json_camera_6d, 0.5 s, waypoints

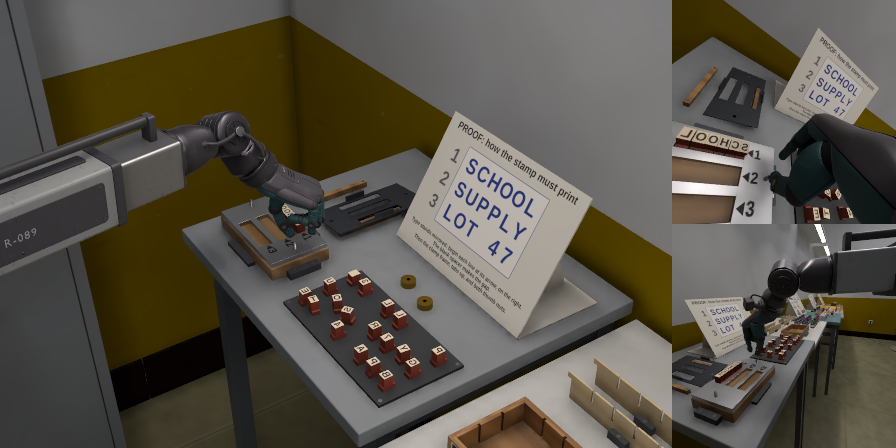R -58 9 1576, 3 82 57, 99 -11 9, 5, tips 15 30 121, 16 65 123, 7 36 86, -9 31 77, -18 32 69. Base. Camera 963, -4 -83 -56
{"arm": {"position": [-0.058, 0.009, 1.576], "rotation": [-0.134, -0.563, 0.815, 0.990, -0.105, 0.091], "gripper": 0.005, "thumb": [0.015, 0.030, 0.121], "index": [0.016, 0.065, 0.123], "middle": [0.007, 0.036, 0.086], "ring": [-0.009, 0.031, 0.077], "little": [-0.018, 0.032, 0.069]}, "base": [0.000, 0.000, 0.000]}

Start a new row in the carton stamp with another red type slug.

{"arm": {"position": [0.014, 0.105, 1.452], "rotation": [0.394, -0.532, 0.749, 0.918, 0.193, -0.346], "gripper": 0.009, "thumb": [0.015, 0.028, 0.122], "index": [0.015, 0.067, 0.123], "middle": [0.006, 0.036, 0.087], "ring": [-0.008, 0.031, 0.077], "little": [-0.018, 0.032, 0.071]}, "base": [0.000, 0.000, 0.000]}
